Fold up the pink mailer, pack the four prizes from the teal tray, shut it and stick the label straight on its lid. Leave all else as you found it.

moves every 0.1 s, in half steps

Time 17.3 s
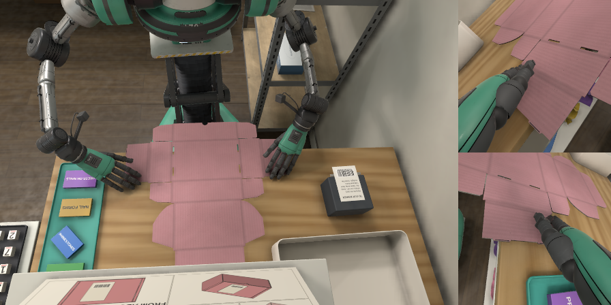C564 R413731343501599516592505461030t556604574i527643596m504654602r482645597l461620588e365678421 L552730362488599511540494591029t555396574i527358599m505346601r483355597l461380588e574690460

Lm500505505
Rr500500499
R499504503m502493508r500499500 L499500503504502500500m500505505
R500496500 L495484503504506498500
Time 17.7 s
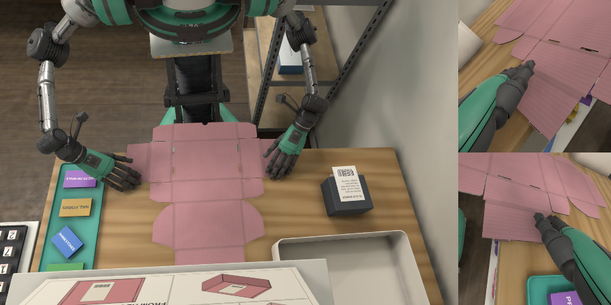C564 R413731343501599517592505461030t556604574i527643596m504654602r482645597l461620588e365678421 L552730362488599512541494591029t555396574i527358599m505347602r483355597l461379588e574690460

R501488497 L488468503502512495500m500505505
R501484493502498504500m502494506 L472472516499526489500m500502502
R501484488498498501500m501497502 L456484532498538483500m500497497
R504492476495500494500m500499500 L448490539498544481500m500496496
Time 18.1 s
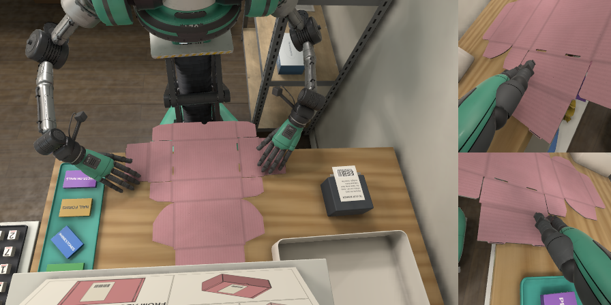C564 R413729341500599517592506462027t556604574i527643596m506647609r482645597l461621588e365678419 L547725366498599513556490582027t555396574i526358599m505350606r483355597l461379588e577688459

R506504462489500487500m499504495 L444490536496546482500
R507512454487500486500m499505494 L442490532496546482500
R509514454487500486500m499505495 L440488531498546483500m500499499
R511514453486500485500 L436488529498546483500
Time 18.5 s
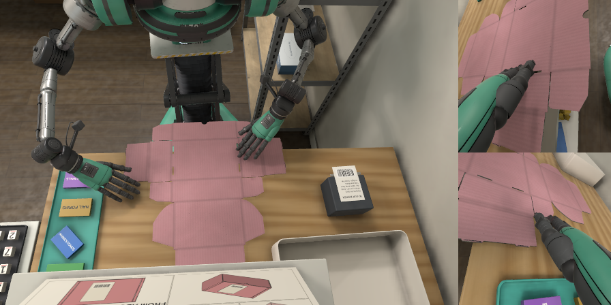C564 R415730332510599508592494462029t556604574i527643596m505652603r482645597l461621588e370682415 L535723373516598508579483559029t555396574i526358599m505347602r483355597l461379588e580685457

R511514453486500485500 L433486528497544484500
R511514453486500485500 L430488525497544484500e487514464
R511514453486500485500 L432494524497540484500e480520463
R511516453486500485500 L456510515497526490500
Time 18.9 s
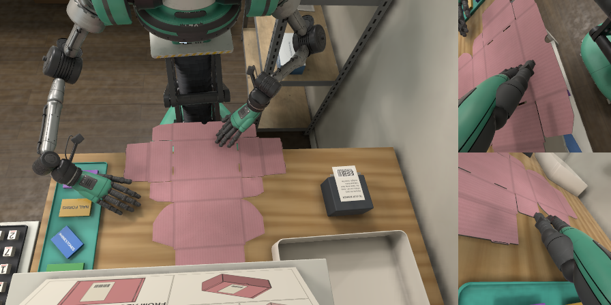C564 R418733321522598498591479463030t556604574i527643596m505653602r482645597l461621588e377685409 L521721378530595497591473532029t555396574i526358599m505346602r483355597l461379588e578687449

R511516453486500485500 L485528505
R512512452484500485500 L500534500
R513510454487500486500 L503528501
R508508471492500493500 L503518501
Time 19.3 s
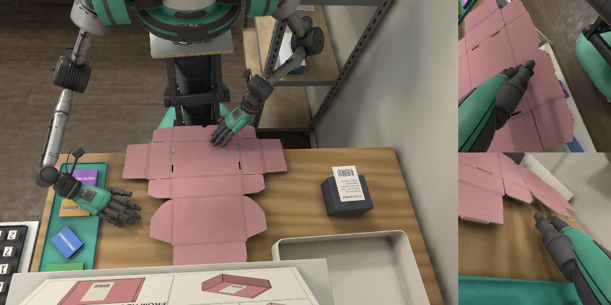C564 R421736310533594489588465466030t556604574i527643596m505653602r482645597l461621588e384687402 L519727379530595495592472528029t555396574i526358599m504346601r483355597l461379588e577688450

hold
Lm500502502
hold
Ll500501500
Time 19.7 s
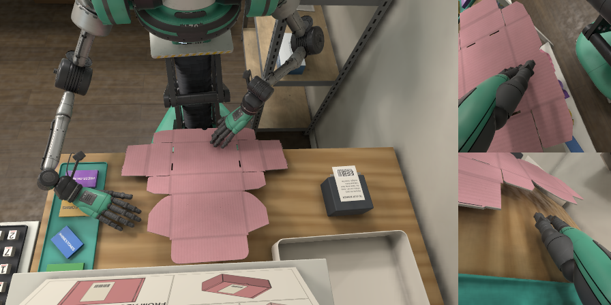C564 R421737309533593487587464467030t556604574i527643596m505653602r482645597l461621588e385687401 L519727379530595495592473528029t555396574i526358599m504346601r483355597l461379588e577688450

Lm500502503
R505500497 L500502500
R532504489498494496500 Lm500503503l499496495
R563508479498486492500 Lm500502502
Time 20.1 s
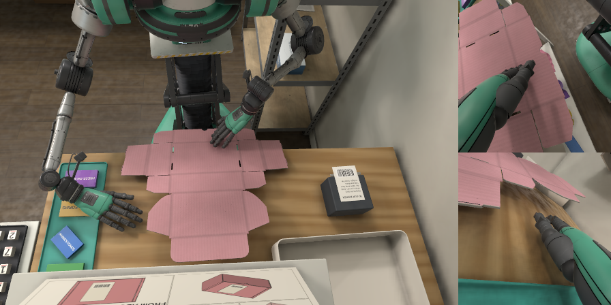C564 R424737308535593487587463468030t556604574i527643596m505653602r482645597l461621588e387688399 L519727379530595495592473528029t555396574i526358599m504346602r483355597l461381590e577688450

R580510473498484492500
R582508472497484493500l500499500 Lm501502503
R579508475497484493500
R577506481497484490500
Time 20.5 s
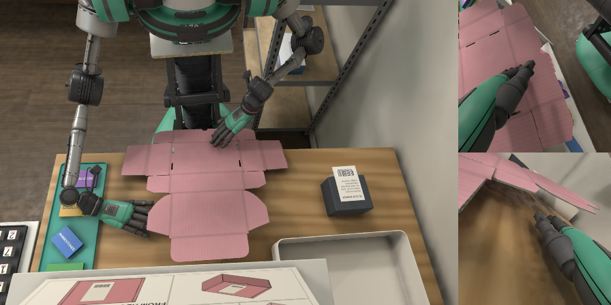C564 R441739302542590491588457480030t556604574i527643596m505653602r482645597l461619590e399685388 L519727379530595495592473528029t555396574i526358599m504346602r483355597l461379588e577688450

R569500491498486486500l499504495
R555494498497490484500 L502498499m501503503
R529494501497494490500 L500482500
R509496500 L497466499500498500500m500503502
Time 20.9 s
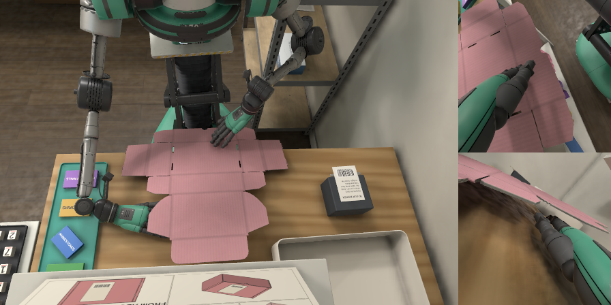C564 R453739301551586493585449488030t556604574i527643596m505653602r482645597l461620588e407682381 L519726379530595495592473528028t555396574i526358599m505348603r483355597l461379588e577688450

R501500502 L481468487501490506500m500501500
L459478475500480513500m499498498
Ri500500501 L441494464499470521500
L426506456499462525500
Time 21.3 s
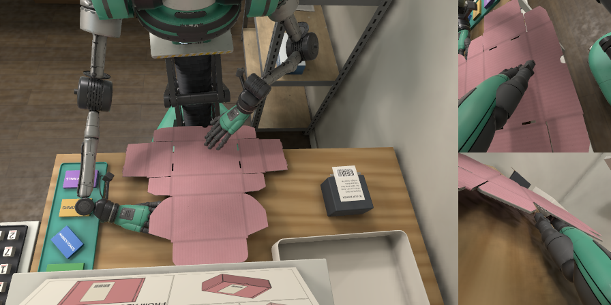C564 R453739301551586493585449488030t556604574i527644597m505653602r482645597l461621588e407682381 L511721374521598499589481541029t555396574i526358599m504347602r483355597l461379588e572692446

L416512454499460525500m500500499e425542487
L412510451497460526500e421540492
Ri500502498 L409510450496460529500e419534493
L412514451497462526500m500499500e420528496
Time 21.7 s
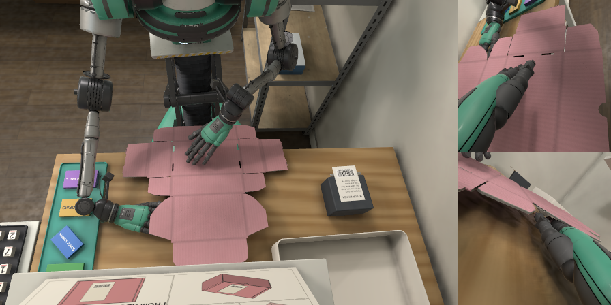C564 R453739301551586493585449488030t556604574i527644597m505653602r482645597l461621588e407682381 L491724364502600502575498566029t555396574i526358599m504347602r483355597l461379588e555701443

L436532464498474519500
Rm499500500 L464548482498486510500
Ri500500499 L487548495498494505500
Ri500499500 L497538499i500498498m500500499
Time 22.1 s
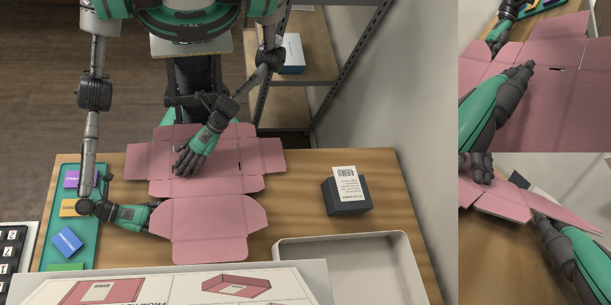C564 R453739301550586493585449488030t555603575i527644597m504653602r482645597l461621588e407682381 L481731359492600500566506575030t555396574i527358599m504345600r483355597l461379588e547703444

Rt502500499i500500499 L501534502i500497497
L501534502m500502503
L501526502i500500499m500503504r500502503l500501500
Rt500502497 L502518504m501505506r500503504
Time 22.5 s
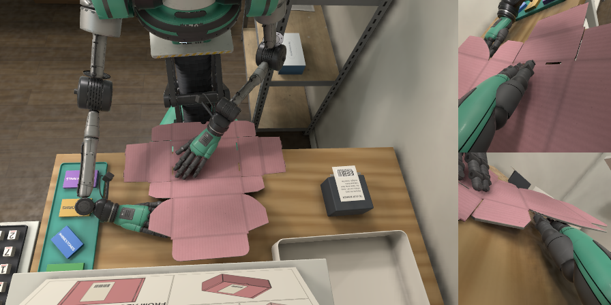C564 R453739301551586492585449488029t555603576i526641600m504653602r482645597l461621588e407682381 L481735358489599497565509575033t555396574i527355595m504342596r482352594l461379588e547703447

Rt500502497 Lm501507509r500504505
Lm501508509r500504505l499496495
R503496501t501502497 Li501501500m501508509r500504504
R511492508497496499500 Li501500498m501509509r499503503
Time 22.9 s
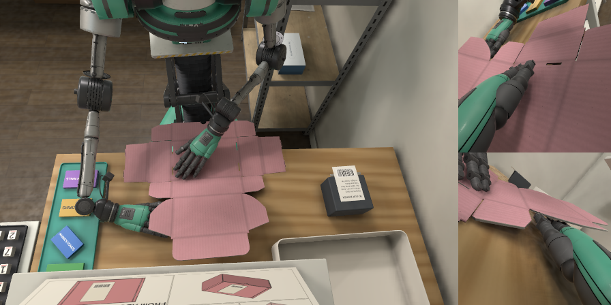C564 R453739301551586492585449488028t555604575i526641600m504653602r482645597l461621588e407682381 L481735358489599496565511575030t555396574i527357598m504344599r483354597l461380589e547703447

R519488517495494498500 Li501499498m501510509
R527484523493492499500t502501497 Li500499497m500507505r500503503
R525484524493492499500 Li500499497m500509507
R525484524493492499500l500499500 Li500498496m500506505
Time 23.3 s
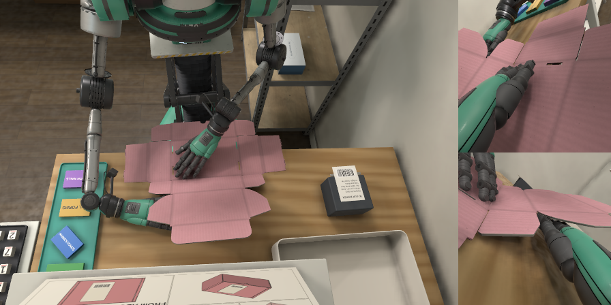C564 R458736305552585491585448495026t552606574i526641600m504653602r482645597l461621588e406686386 L481735358489599496565511575030t555396574i527357598m504345598r482355596l461379588e547703447

R527484525493490499500 Li500498495m501507508r500504505
R526484525494490501500 Li500497494m501508509
R523484529497490504500l499504495 Li501497493r499504505
R518482533500490509500 Li500500501m500509510
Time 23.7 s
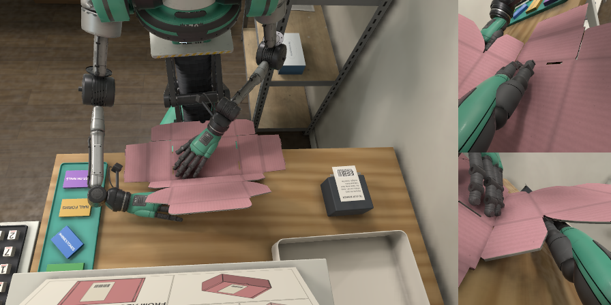C564 R463732310552585491586448502025t550607573i526641600m504653602r482645597l461619590e406689390 L481735358489599495565511575032t555396574i527354592m505345598r484354596l461379588e547703447

R514482538504490513500t506498499 L502518504i500500502m500509510r498505505
R506488539506488517500t508497500e474500510 L500524504505500497500m500509511
R502492541508484521500t510496501 L498530505501500502500i500503503r497505505
R499496538505482524500t511495501 L498532505500500504500m501510511
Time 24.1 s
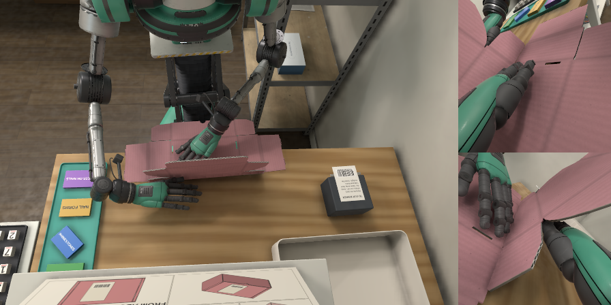C564 R465729319542591500591458507025t550607573i526641600m504653602r482645597l461620588e401689392 L481736358486599491564516575031t555396574i527355595m503345599r484355597l461379588e548703450

R498498537502480528500t512494502 L498532505500500504500m502509510r497505506
R496498533499480529500t509495501 L496534506500500504500m503510511
R492498530495480531500t512494501 L497532508500500504500i500501501r496505505
R481494529493486532500t507496501 L498528510m504511512
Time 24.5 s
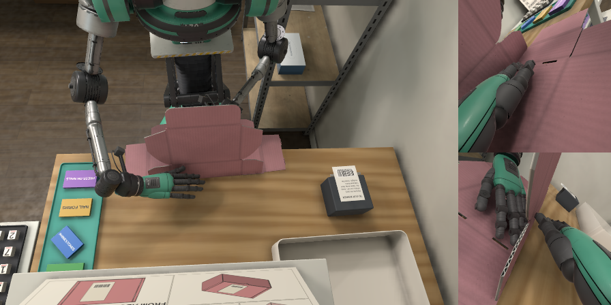C564 R463728325522597504595478520028t554604574i526641600m504653602r482645597l461621588e398687390 L479739359478596482561528574030t555396574i527357596m502345600r484355597l461379588e549702456

R470488530493490532500t508496501 L500522513509502496500i499501502l499498497
R467490529492492529500t512495500 L501520515m505512512r495505505l499498496
R471494527492494524500 L502520514r495505506l499498496
R480506523496496515500t514494500 L502520514i500500501m505513513l499497495
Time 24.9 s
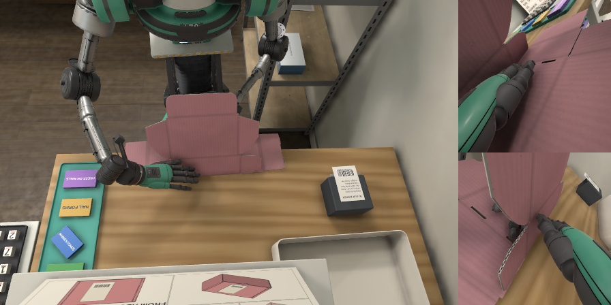C564 R457725331502600500597498524027t551606574i526641600m504653602r482645597l461621588e392685392 L478739361477595481562529573031t555396574i527356596m503345600r484355597l461379588e550702457

R491516513t516493500 L503520512m505513513r494505506l498497495
R505518497501500497500 Lm505513513r493505505l498497494
R516516483502506490500 Lm506514514l498497494
R518512473501510484500t511494502 Lr493506506l498497493
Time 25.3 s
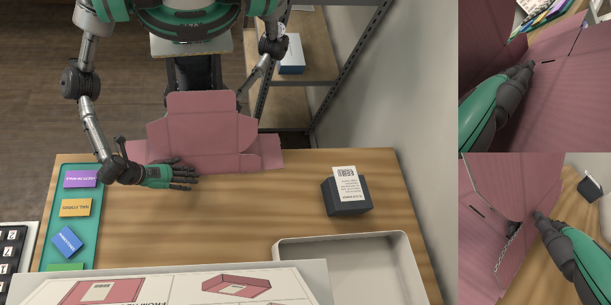C564 R458727330504600502598495521030t560603573i526641600m504653602r482645597l461621588e394686392 L478739362477595481562529573031t555396574i526356596m503345600r484355597l461379587e550702458

R514512469499512480500 Lr492505505l498496492
R507512463499512479500 Lm506515515l498497492
R499512461500512478500t501498502
R495512462501512479500t500499501 Lm506516515r493507506
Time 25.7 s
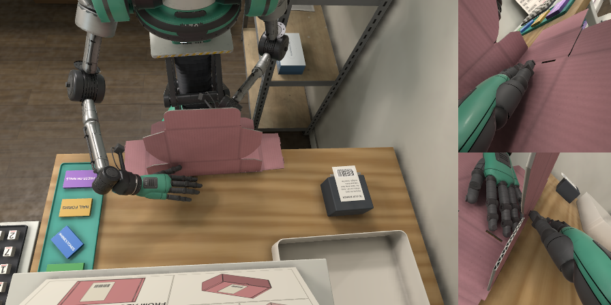C564 R461728323521598503597479512033t564600575i526641600m504653602r482645597l461621588e397687391 L478739361477595481561529573031t555396574i527356596m504345600r481354596l459375580e550702458

R493512463501510484500t498500501 Lm506516515r494507507l500501503
R492514466498508487500t498501500 Ll501502506
R493516468499508489500t497502500 L505520506i500501500m505516515r496507507
R494518470500508491500t497502499 Li500501500m505517515r497507507
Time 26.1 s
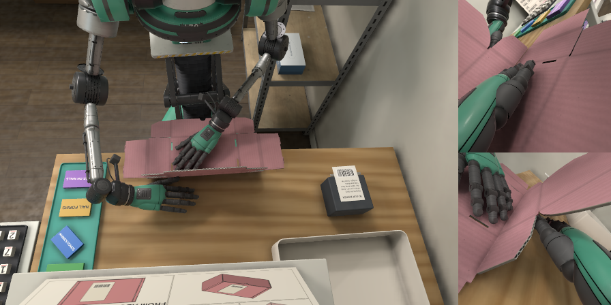C564 R460731316531595502595469505032t561601575i526641600m504653602r482645597l460621588e401687389 L478739361476595481561530573030t555396574i527356597m505346601r480355597l460376584e550702458

R498516472499506494500t496503499 Li500501499
R498512483498504496500t496502499 Li500500498m505517515r498506506
Rt497502500 Li500500498r498506506
Li500499497m504516515r498506506
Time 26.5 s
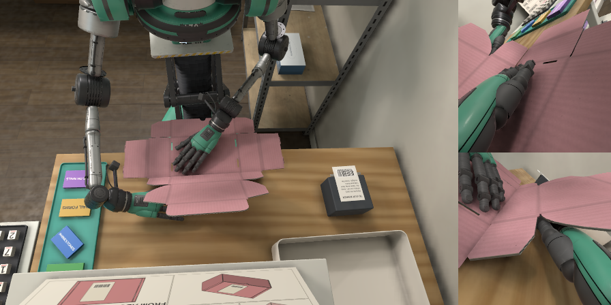C564 R459734312535594500594465502029t557603574i526641600m504653602r482645597l460621588e403686387 L478739361476595481561530573029t555396574i527357598m505347602r481355597l460377585e550702458

Rl500499500 Li500498496r498506506
Rt501500500 Li500498495r499506506
Rt499500500 L503522507i500497494e531494472
Rl499504495 L503520505i500497494e563482447
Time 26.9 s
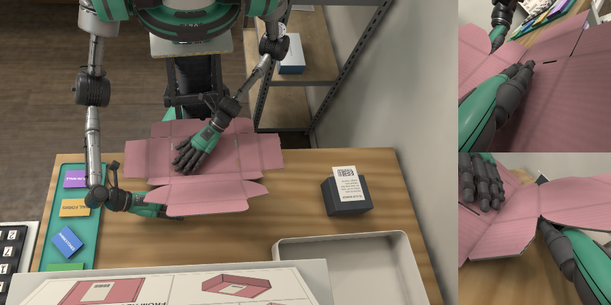C564 R459734312535594500594465502029t557603575i526641600m504653602r482645597l461618591e403686387 L478739361476595481561529573030t555396574i527356595m505346601r481355597l460377585e553701456

Rt500501500 Li500500501r499506506e575472435
Rt499501500 Li500501503m503517515r500506506e569468431
Rt499501500 L503520505i499502504e562464430
Rt501500500 Li500502502e555460429
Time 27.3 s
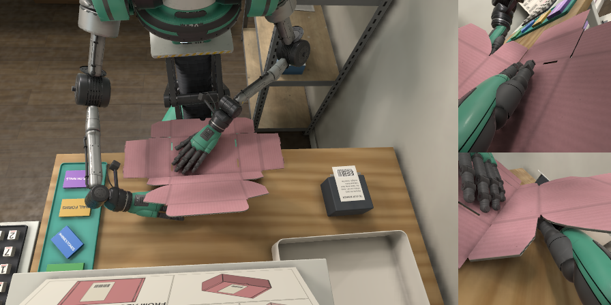C564 R459734312534594500594466502028t556604574i526641600m504653602r482645597l461620588e403686387 L478739361476595481561529573030t555396574i527355595m505347603r481356598l460377585e567695444

L503520507510502493500r500506506e548458428
Li500501501m503515514r501505506e541456429
Rt499500500 L503520505e532454429
Lr502505505e526452430
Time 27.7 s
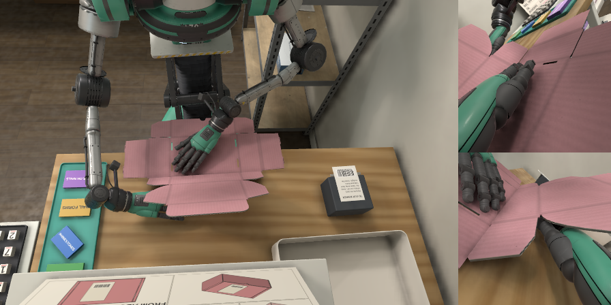C564 R459734312534594500594466502029t558603574i526641600m504653602r482645597l461621588e403686387 L478739361476595481561530573029t555396574i527357597m504347603r481356599l460377585e576686432

Rt498501500 Lr502504504e521450428
Lm503514513e514448429
L503518505e510448429
Rt499501500 Lr502503504e504446429
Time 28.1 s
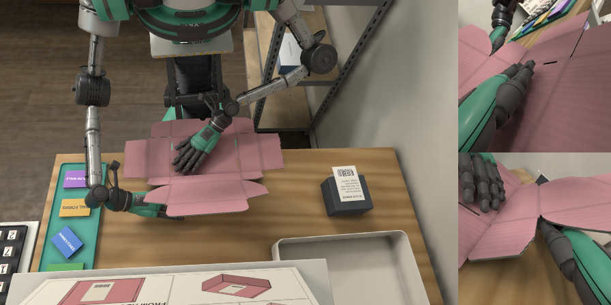C564 R459733312534594500594466502028t556604574i526642600m504653602r482645597l460621588e403686387 L479739361477595481561529574029t555396574i527357597m505347603r481356598l460377585e580677420

L500518504m503514513e499444429
Rt501500500 Le492440428
Rt499500500 Lr502503503e488440428
Rt499500500 Lm503514513e485450441
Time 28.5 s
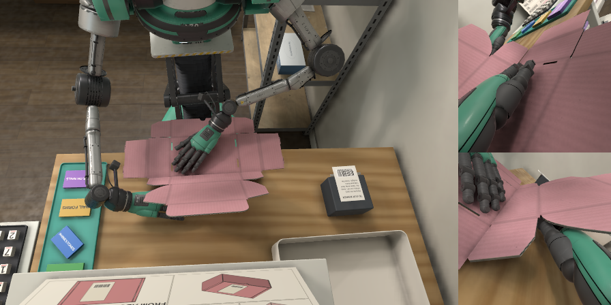C564 R459733312534594500594466502028t556604574i526642600m504653602r482645597l460621588e403686387 L479740362477595482561529574029t555396574i527357597m505347603r482356598l460377585e580667409

Rt501500500
Rt501500500
Lm502514512
Rt499500500
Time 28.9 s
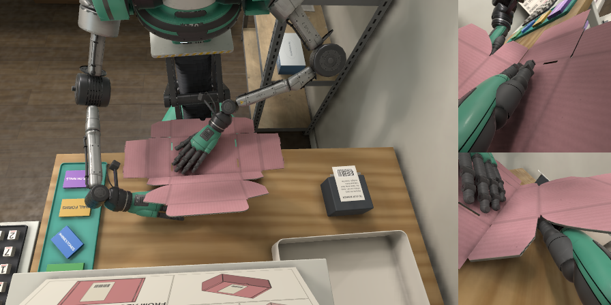C564 R459734312534594500594466502029t556604574i526642599m504653602r482645597l460621588e403686387 L479740361477596482561529574029t555396574i527357597m505347602r482356598l460377585e580664406

R492502497t501500500 L498514505
R462502494t499500500 L499504507m501514513r502503503
R427502491 L499492507m501514513
R411500490t499500500 L500482504m501512512r501502502
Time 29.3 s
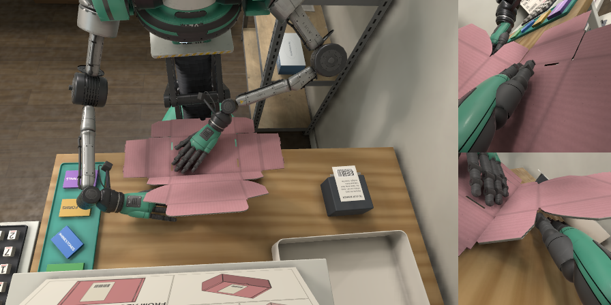C564 R451734311534594500594466502028t555604574i526642599m504653602r482645597l460621588e400685387 L479738362478596483561527574028t555396574i527357597m505350605r484358600l460377585e580663405

R410496492501500502500 L504478505m501510509r500499499e502466481
R412484496501500506500 L521476507508502494500m501508507r499497497
R412472498500498513500 L541478507511500490500m500503502r499497497
R414460501500496518500 L558486505513500489500m499498498
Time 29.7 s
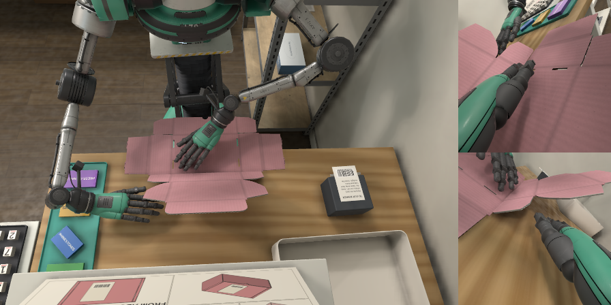C564 R432731310530595500595470502029t555604574i526642599m504653602r482645597l460621588e392681386 L483733363482598488563521575023t555396574i527357597m506360614r483356598l460377585e583655404

R413452504501496520500 L565496502511500490500m499492493
R413448504499498521500 L561504497508500494500m499490491
R420450510499498521500l500499500 L548510494m499491491
R448470539501496515500 L529508491
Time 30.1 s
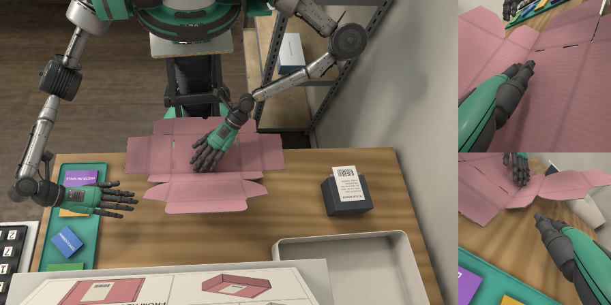C564 R413720311516599500599485505029t555604574i526642599m504653602r482645597l460621588e383675388 L496734363486599494563514576028t555396574i527357597m505349605r483355597l460377585e589648408

R474490570501494511500 L510502489e499490494
R488498586501496511500l499504495e440510578 L501500488m500499499r499500500
R491498587500496509500 L499500489
R493498588500494509500 L501500488
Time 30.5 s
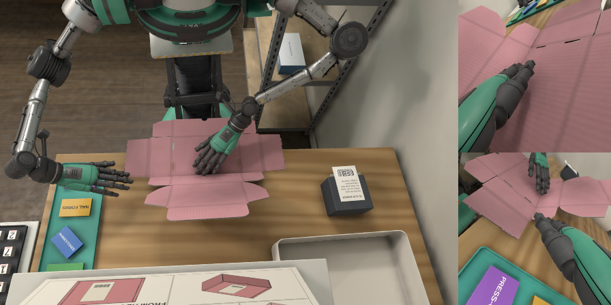C564 R408718327507600500599493508029t555604574i526642599m504653602r482645597l461620589e371676403 L498734360486599494564514576029t555396574i527357597m504347602r483355597l460377585e588647407

R493498588500496509500 L502500486
R492498586500496509500 L503500488
R492498579501496506500 L499498489
R495500549502496504500 L499500494
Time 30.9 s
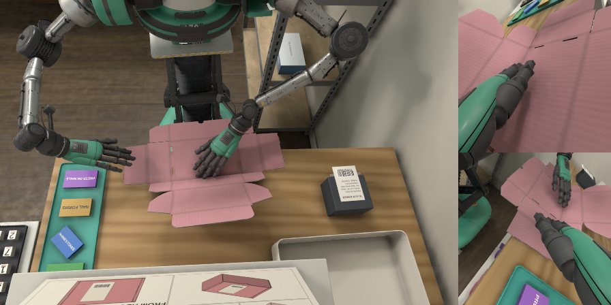C564 R406718346501600499599499512029t555604574i526642599m504653602r482645597l460621588e361673419 L498734358486599494563514576029t555396574i527357597m504347602r482355597l460377585e588646406

R500500518
hold
R499500498
hold
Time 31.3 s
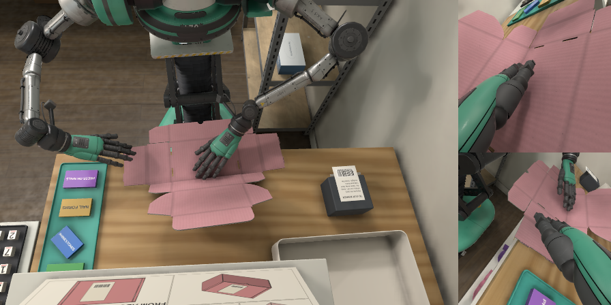C564 R406718348500600500599500513029t555604574i526642599m504653602r482645597l460621588e361672420 L498734357486599494564514576029t555396574i527357597m504347602r483355597l460377585e588646406

hold
hold
Le504516513
Le509534527
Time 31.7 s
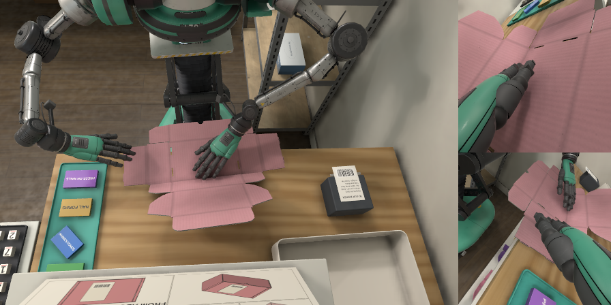C564 R406718348500600500599500513029t555604574i526642599m504653602r482645597l460621588e361672420 L498734357486599494564514576029t555396574i527357597m504347602r482355597l460377585e588647407

Le509542533
Ri501502497 Le508546536
Le506544535
L502500499e504544536
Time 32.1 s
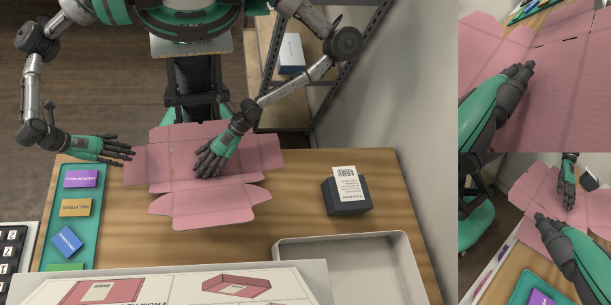C564 R406718348500600500599500513029t555604574i527642599m504653602r482645597l460621588e361672420 L498734357486599494564514576029t555396574i527357597m504347602r482355597l460377585e590657414

Le500544538
Le496544538
L503500501r500501501e493544537
Le491546537
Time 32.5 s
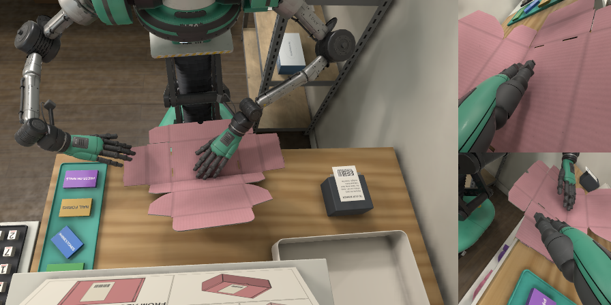C564 R406718348500600500599500513029t555604574i527641600m504653602r482645597l460621588e361672420 L498734357486599494564514576029t555396574i527357597m504347602r483355597l460377585e589666422

Le487548537
Le483548539
Le477548540
L501502502e473548542
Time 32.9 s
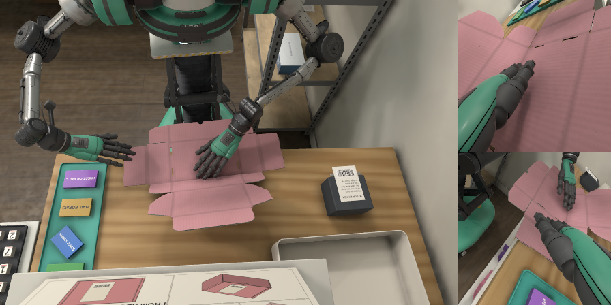C564 R406718348500600500599500513029t555604574i527641600m504653602r482645597l460621588e361672420 L498734357486599494564514576029t555396574i527357597m504347602r483355598l460377585e586676430

Lr499500500e469550542
Rl500499500 Le465550542
L502500499e474532528
Le487512511
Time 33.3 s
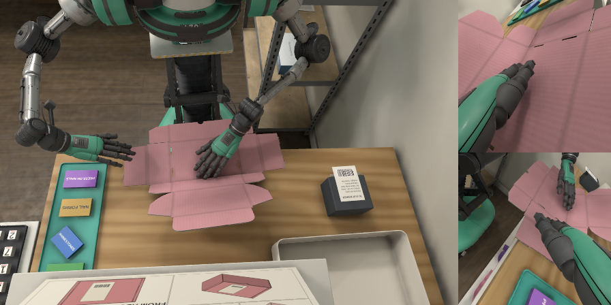C564 R406718348500600500599500513029t555604574i527641600m504653602r482645597l461618591e361672420 L498734357486599493564514576029t555396574i527357597m504347602r482355597l460377585e579685439

Rl499504495
hold
hold
R518500500 L528490531500514496500
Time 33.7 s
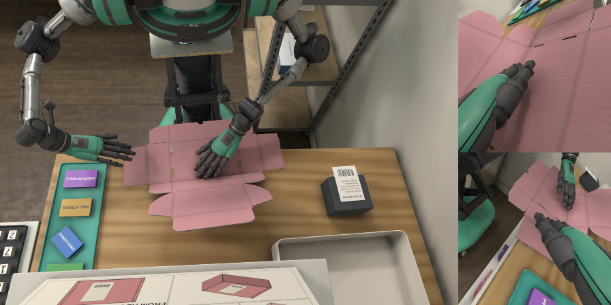C564 R406718348500600500599500512029t555604574i527641600m504653602r482645597l460620588e361672420 L498734358486599493565514575029t555396574i527357597m504347602r482355597l460377585e579686439

R537500502 L557482559500528491500
R546498502 L570478571499534489500
R545498501 L568478572501534488500r501500500
R545500501500502500500 L563480572502530490500
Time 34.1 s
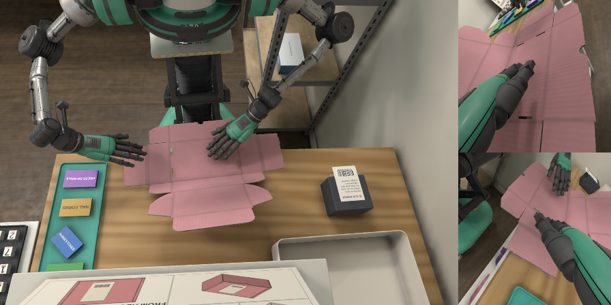C564 R416718348500600500599500512029t555604574i527641600m504653602r482645597l460621588e363674418 L513729373493600495582508557029t555396574i527357597m505347602r482355598l460377585e593669445

R543500502 L560486573503526492500
R543500502 L561492575504524494500
R542498500 L560494578505520496500
R542500500l500502497 L560496578503518496500
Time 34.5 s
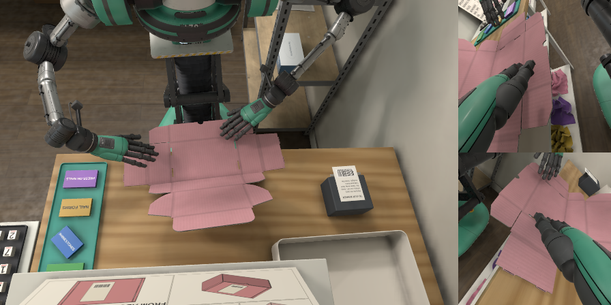C564 R425718348500600500599500512029t555604574i527641600m504653602r482645597l460621588e365677416 L527728389497600498590504543029t555396574i527357597m505347602r483355598l460377585e602647453

R543500502 L557498577502520495500
R543500502 L558498574504520494500
R543498502 L556498575505518496500
R545498501 L557498577505518496500
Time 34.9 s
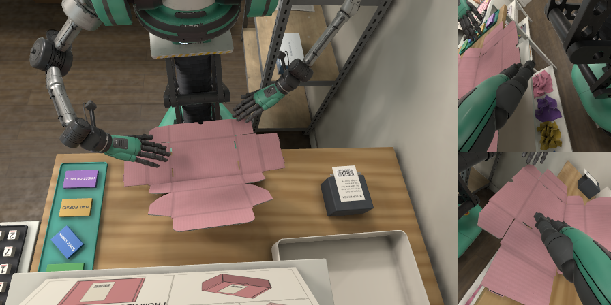C564 R435718348500600500599500512029t555604574i527642600m504653602r482645597l461620588e369680413 L539727406500600499595500530029t555396574i527357597m505347602r483355598l460377585e603624457

R543500502 L555500573505518496500
R543500502 L546516567511514504500
R543500502 L534534557518506514500
R545498501 L512554539526496525500
